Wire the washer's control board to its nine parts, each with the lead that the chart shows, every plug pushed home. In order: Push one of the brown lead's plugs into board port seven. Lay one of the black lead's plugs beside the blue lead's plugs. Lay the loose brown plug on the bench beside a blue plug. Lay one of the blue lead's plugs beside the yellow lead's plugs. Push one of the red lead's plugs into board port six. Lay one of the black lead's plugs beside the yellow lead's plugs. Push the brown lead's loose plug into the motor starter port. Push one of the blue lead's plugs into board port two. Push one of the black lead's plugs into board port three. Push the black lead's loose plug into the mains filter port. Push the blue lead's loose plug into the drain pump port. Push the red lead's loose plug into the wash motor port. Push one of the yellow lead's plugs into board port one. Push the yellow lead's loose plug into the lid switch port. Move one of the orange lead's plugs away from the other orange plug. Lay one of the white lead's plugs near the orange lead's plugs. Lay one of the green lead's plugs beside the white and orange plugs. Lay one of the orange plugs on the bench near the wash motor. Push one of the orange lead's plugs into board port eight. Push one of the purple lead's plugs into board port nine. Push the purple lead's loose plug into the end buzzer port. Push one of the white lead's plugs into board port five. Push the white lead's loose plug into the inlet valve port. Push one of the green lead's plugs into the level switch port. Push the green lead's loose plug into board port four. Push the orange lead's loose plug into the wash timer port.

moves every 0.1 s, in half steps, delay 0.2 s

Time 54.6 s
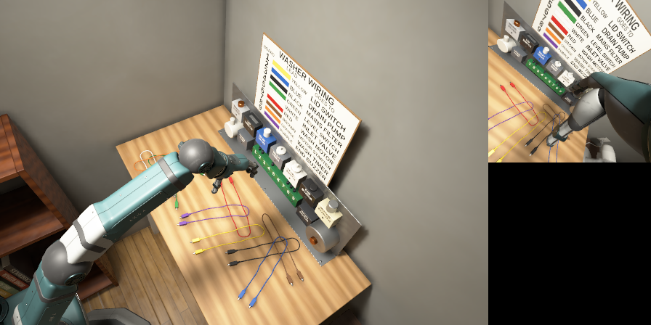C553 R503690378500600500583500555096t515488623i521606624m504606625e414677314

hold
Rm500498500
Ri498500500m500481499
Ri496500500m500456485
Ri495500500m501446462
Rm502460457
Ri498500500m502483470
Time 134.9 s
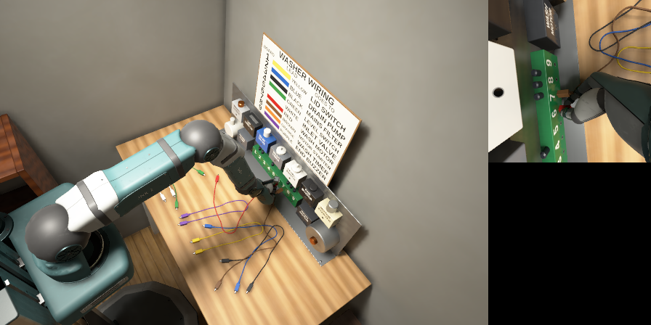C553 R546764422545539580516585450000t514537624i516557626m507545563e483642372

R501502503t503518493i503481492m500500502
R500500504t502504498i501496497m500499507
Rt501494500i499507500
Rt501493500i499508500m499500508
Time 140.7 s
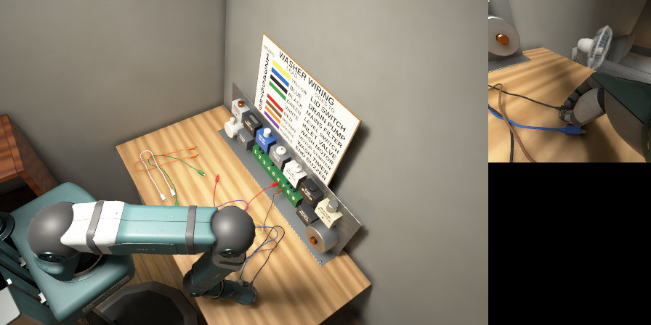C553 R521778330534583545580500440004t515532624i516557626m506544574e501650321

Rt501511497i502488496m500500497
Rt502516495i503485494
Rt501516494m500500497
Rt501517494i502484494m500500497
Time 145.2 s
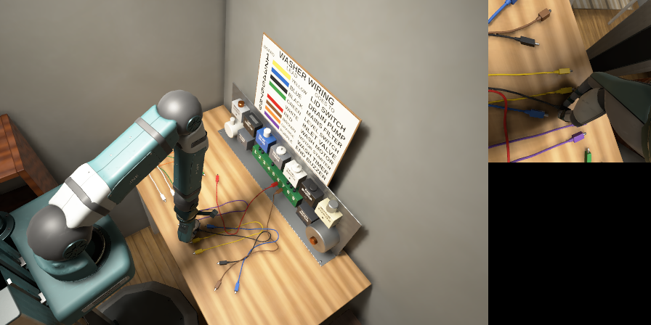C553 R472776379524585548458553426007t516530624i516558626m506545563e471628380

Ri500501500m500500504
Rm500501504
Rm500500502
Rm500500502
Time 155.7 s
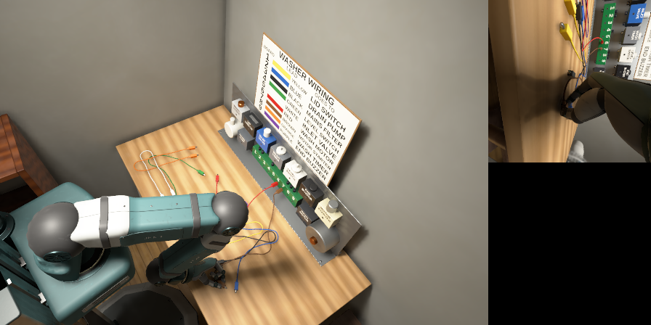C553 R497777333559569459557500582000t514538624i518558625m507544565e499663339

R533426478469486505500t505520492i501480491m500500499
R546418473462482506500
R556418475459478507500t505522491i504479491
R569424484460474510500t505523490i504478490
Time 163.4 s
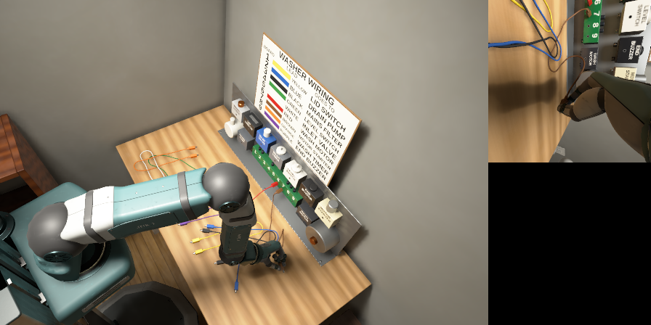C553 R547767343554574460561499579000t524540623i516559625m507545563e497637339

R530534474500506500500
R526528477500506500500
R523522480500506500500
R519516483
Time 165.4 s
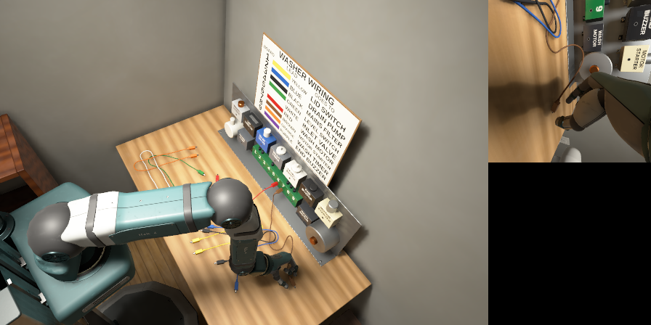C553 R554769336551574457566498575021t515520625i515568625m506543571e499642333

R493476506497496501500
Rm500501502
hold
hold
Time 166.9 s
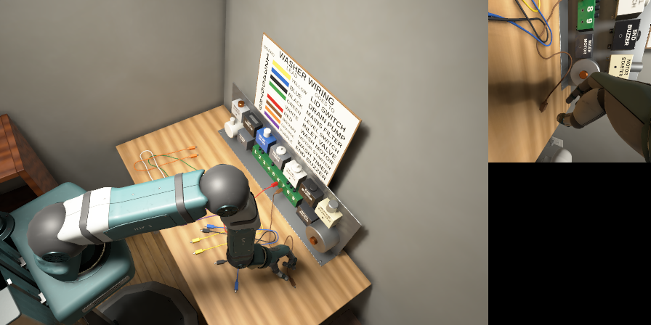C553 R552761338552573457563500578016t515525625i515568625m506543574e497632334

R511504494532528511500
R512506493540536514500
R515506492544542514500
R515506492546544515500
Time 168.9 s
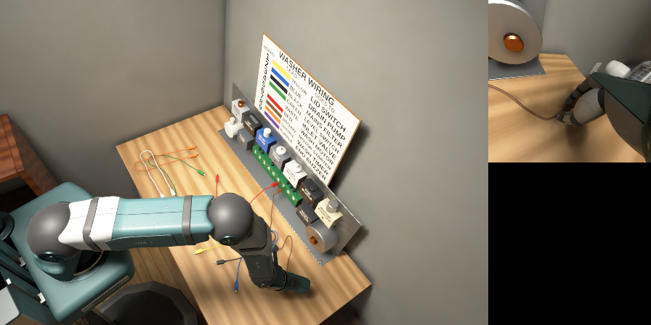C553 R560776334511595529594500465011t517528625i515564625m506543574e500643325

Ri501495500
Rt498504500i501495500
Rt497499500i500495500
Ri500495500
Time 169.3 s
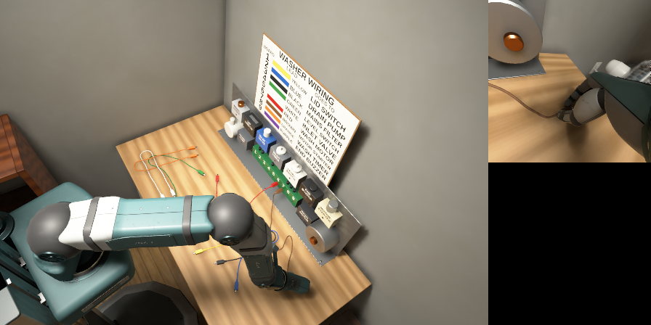C553 R560776334511595529594500465006t518531625i516559625m506544575e500643325

Rt498501500i500498500
Rt498509498i501495498m500500499
Rm500500497
Rt498509498
Ri500496498m500500497
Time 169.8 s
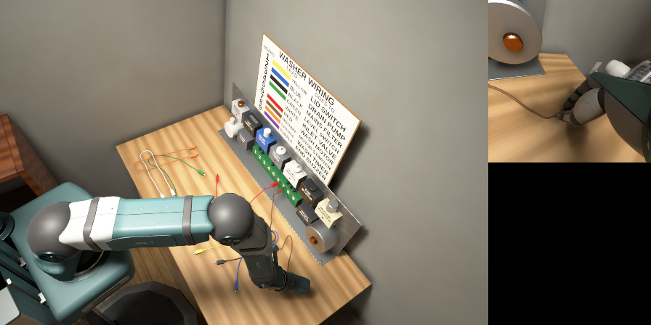C553 R560776334511595529594500465004t518531624i516555625m506544574e500643325

Rt499508498i501495498m500500497
Rt498509497i501494498m500500497
Rt499510497i501494498m500500497
Rt499510497i501494498m500500497
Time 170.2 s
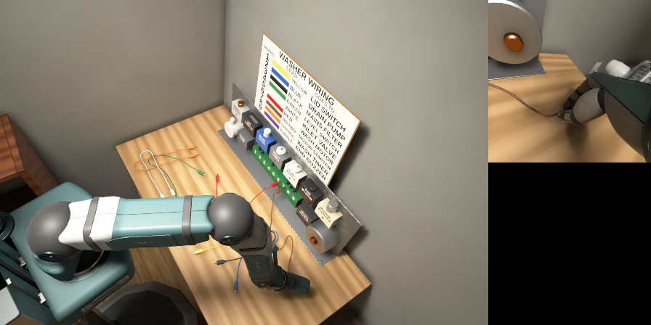C553 R560776334511595529594500465001t517533624i517553624m506544570e500643325

Rt499511497i501494498
R500500500500500500500t499511497i501493497m500501498
Ri501493497m500501498
Rt499509497i501492497m500501498
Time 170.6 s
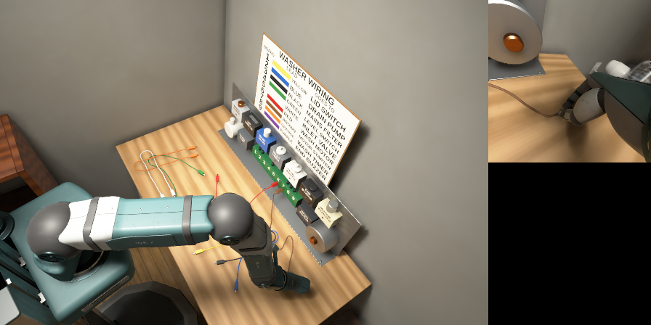C553 R560776334511595529594500465000t518536623i517550623m507544567e500643325

R501502498t499509497m500500498
R500500500500500500500m500500498
hold
hold
hold
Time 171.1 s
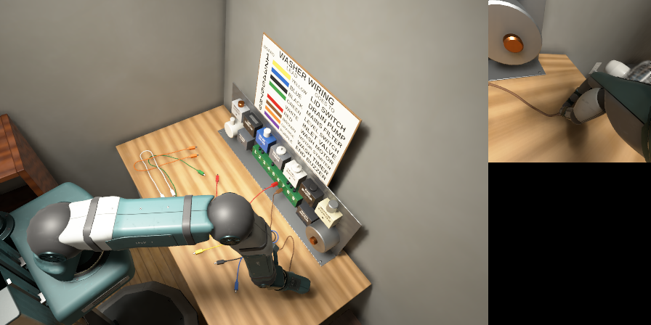C553 R560776334511595530593500465000t517539623i517549623m507545564e500643325

hold
Rt499505497i501496497m500500501
Rt499497499i500506500m500500502
Rt498488501i498517502m500500506
Rt498486502i498519503m500499508
Rt499489502i498513502m500499507
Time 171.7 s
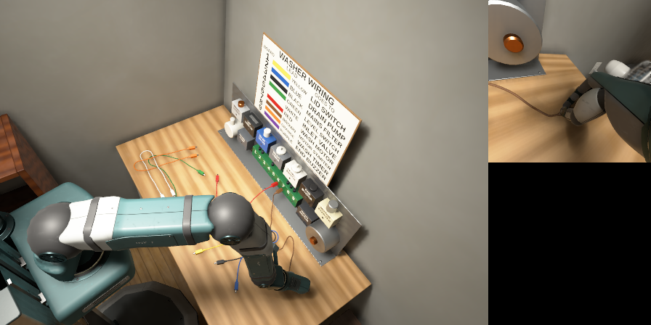C553 R560776334511595529594500465000t516535622i517556624m507545566e500643325

Rt500495501m500499504
hold
Rm500500502
hold
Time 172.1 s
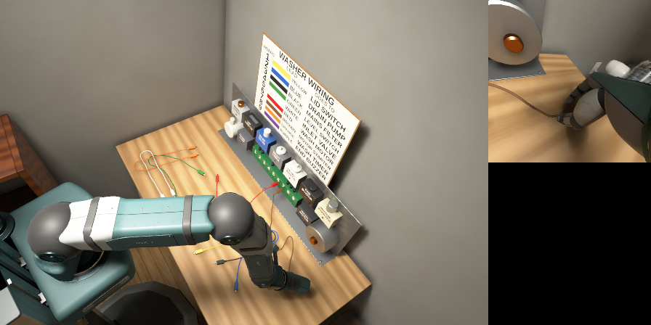C553 R560776334511595529594500465017t515525624i515569626m507544573e500643325

Rt500501500
hold
Ri500499500
hold
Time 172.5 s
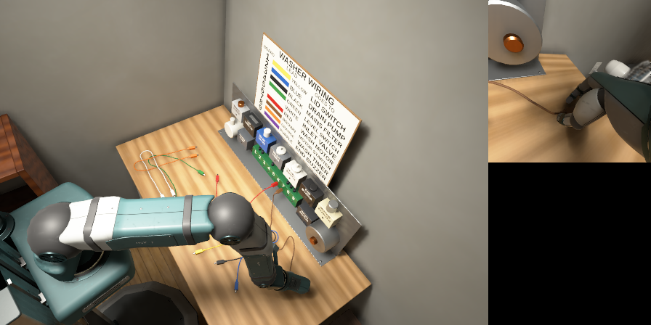C553 R560776334511595529594500465017t515525624i515569626m507544575e500643325

hold
hold
hold
hold
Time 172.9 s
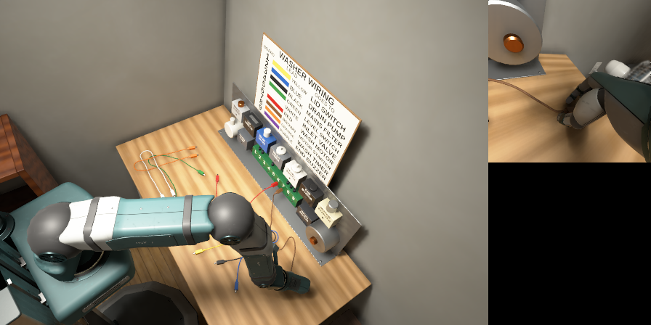C553 R560776334511595529594500465016t515525624i515568626m507544575e500643325

R498484499
R498466495
R498450490
R495440487499502502500
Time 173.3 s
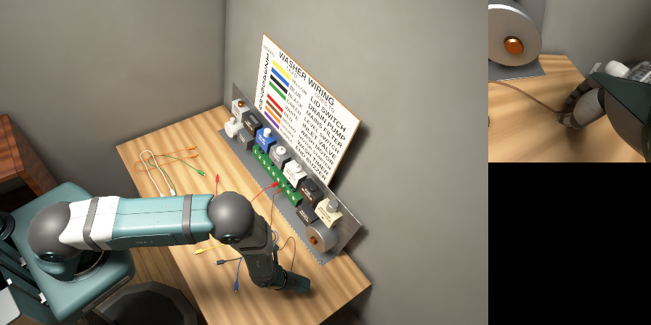C553 R560773334512595529594500465016t515525624i515568626m507544575e499640324

R493432481
R491432476499504502500
R491442478
R493458481500504500500
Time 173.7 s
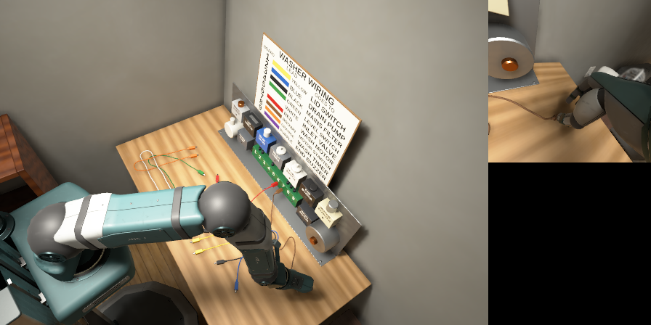C553 R558759330512595528593500463016t515525624i515568626m507544575e496627322

R496480489
hold
R500500500
hold
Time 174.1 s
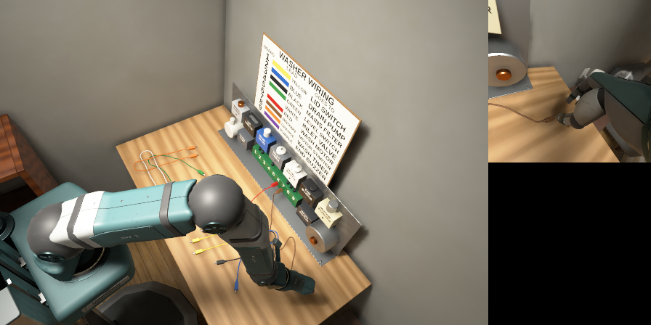C553 R557754327512595528592500461016t515525624i515568626m507544575e494622321

hold
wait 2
R502508505490488502500
R503516508481476502500
R506526511472464502500
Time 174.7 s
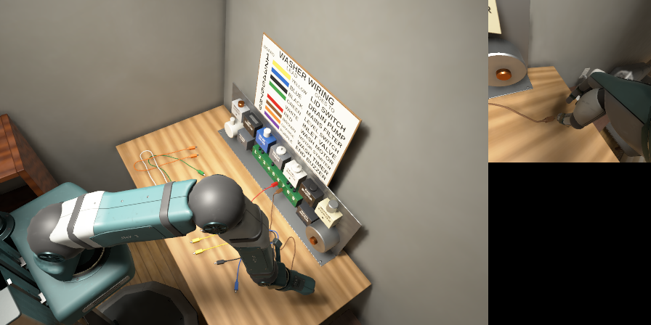C553 R558754327512595528592500462016t515525624i515568626m507544575e494622321

R508534515466454502500
R509538519462448502500
R506538520462446502500
R505538518462448500500
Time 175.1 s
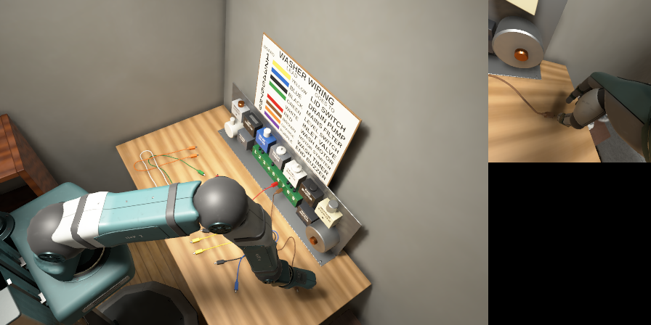C553 R559761330504600505600496495016t515525624i515568626m507544575e496628324

R506538516465450499500
R505548513474464499500
R502554510485480499500
R500548504494492499500
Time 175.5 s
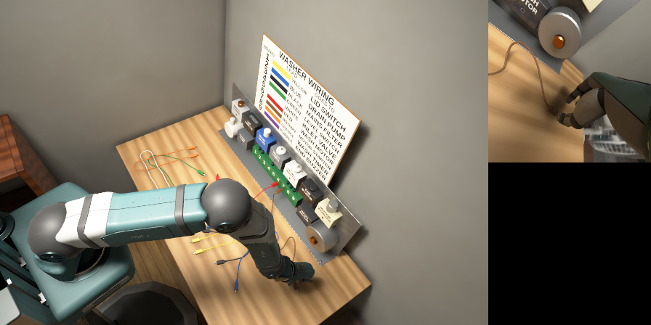C553 R560770332506598483596499530016t515525624i515568626m507544575e498635327

R499536502t500504500i500493499
R497518501500500500500
R499506502t500504500i500494500
Rt500504500i501496500
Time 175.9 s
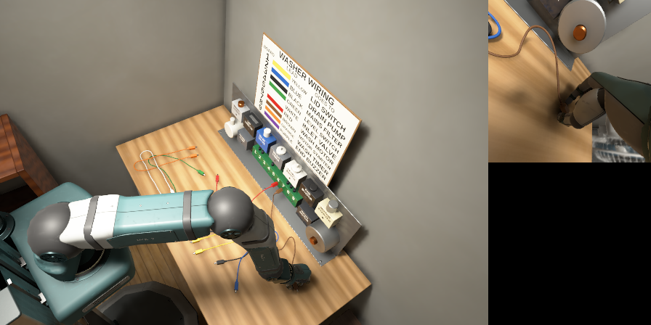C553 R560777332507598480594500533010t515528624i515563625m507544575e500643327

R500500500i501496500
Rt500503500i501495500
Rt500504500i500496500
Rt500504500i500495500
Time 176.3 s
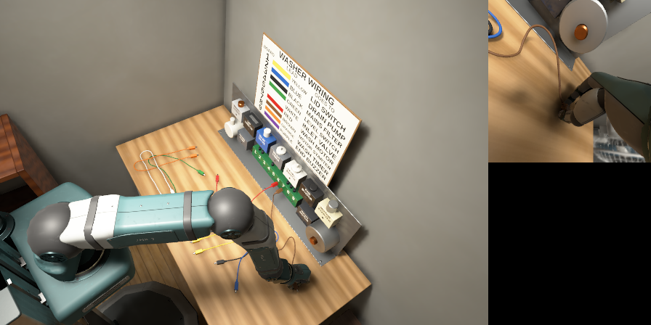C553 R560778332507598480594500533004t515532624i516558625m507544575e500643328

Rt500502499i500497499
Rt500507498i501492497m500500498
Rt501513495i502486494m500500497
Rt501515495i502486494m500500497
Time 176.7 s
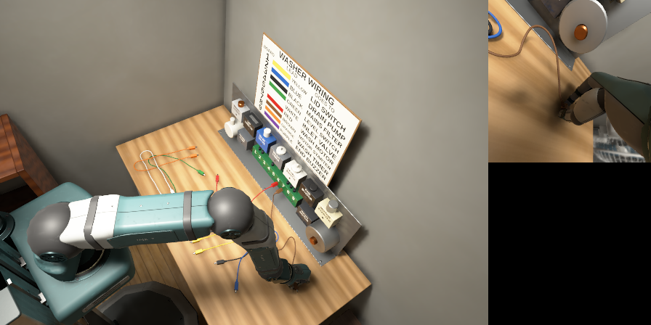C553 R560778332507598480594500533002t515533624i516556625m507544574e500643328

Rt502516495i503486494m500500497
Rm500500497
Rm500500497
Rt501514495m500500497
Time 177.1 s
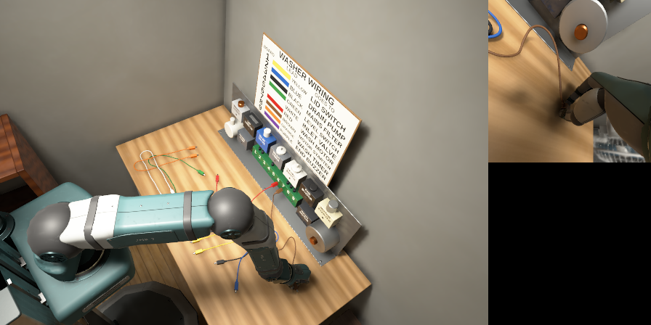C553 R560778332507598480594500533000t515534624i517556625m507544570e500643328

hold
Rm500500497
hold
Rt502513496i501487495m500500497
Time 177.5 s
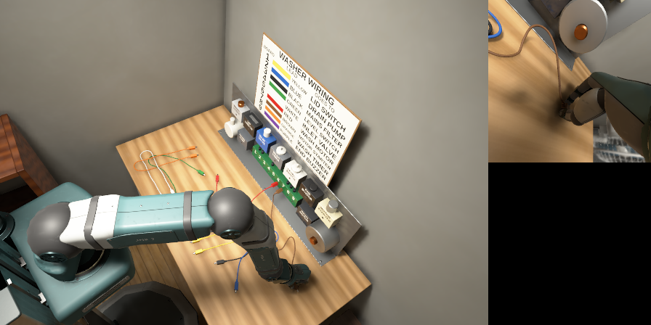C553 R560777332507598480594500533000t515534624i518556625m507544567e500643327

R500500500496494498500t502510497i500489496m500500497
R499500502491486496500t502508498i500491497m500501498
R498502504486480493500t502507498i501492497
R500502504482474491500t501507498i501493498
R498502504478472490500t500506498i501494498
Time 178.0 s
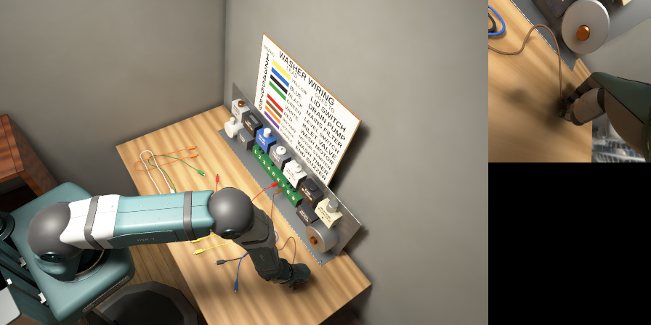C553 R560777332510597476592500539002t516534624i516556625m507545563e500643328

R498502504479472488500
R496502503478474485500t500505499m500500501
R496502503479474484500i501495499
R498504504480476482500m500500502
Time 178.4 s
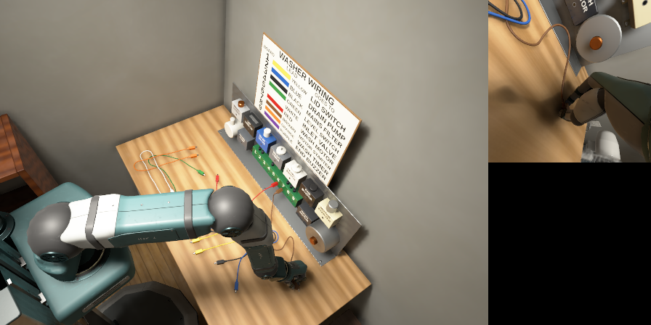C553 R560778333523591465583500556002t516534624i516556625m507545563e500644330

R496504503478476481500
R496504503478478481500
R496506503479480479500m500499501
R496506503484484482500
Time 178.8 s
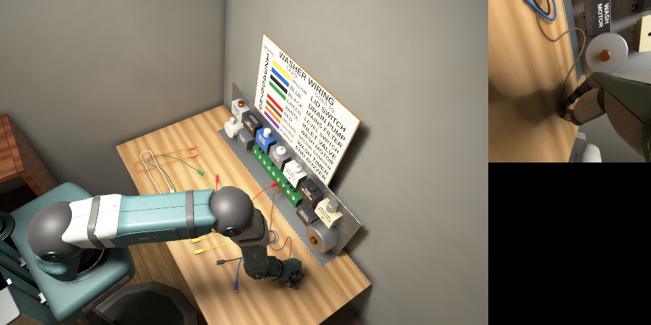C553 R560778333542580457571500570002t516534624i516557626m507545565e500648331

R497506501489490486500t500505499
R498506499493494492500
R498506499t500504499i500496498
R500506500t500505498i500495498
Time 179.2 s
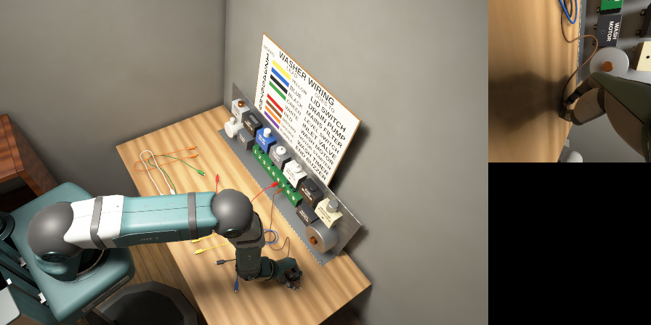C553 R560778333554570454564500577002t516533624i516556626m507544566e500651332

Ri501495498
Rt501505499
hold
Rt501507498i501493498m500500501
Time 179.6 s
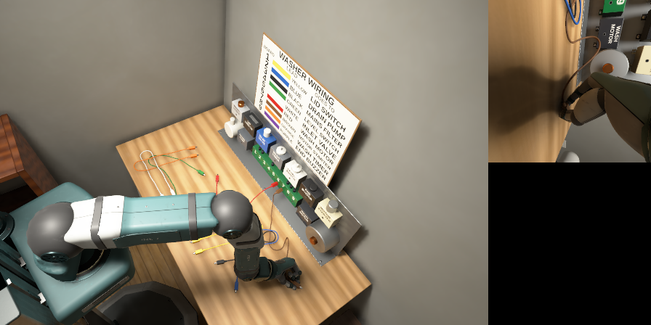C553 R560778333556569454563500577002t515533624i516556625m507544566e500652332

Rt502515495i503485495
Rt503524491i505477490m500500499
Rt503524490i505475488m500501498
R500502500t503524490i505475488
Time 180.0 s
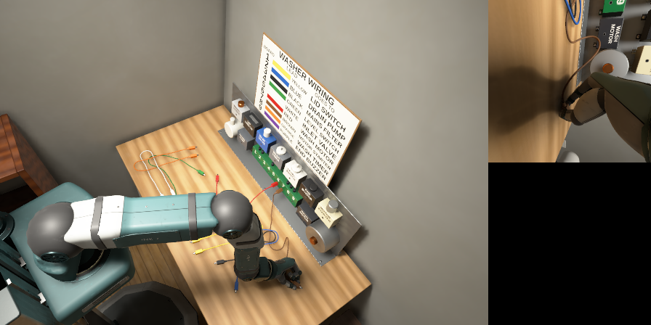C553 R561778333556569454563500577001t516534624i516556625m507544567e500652332

R500486500499500502500m500501498
R499464502494496504500
R498436508480484506500t502524490
R497420516465472508500
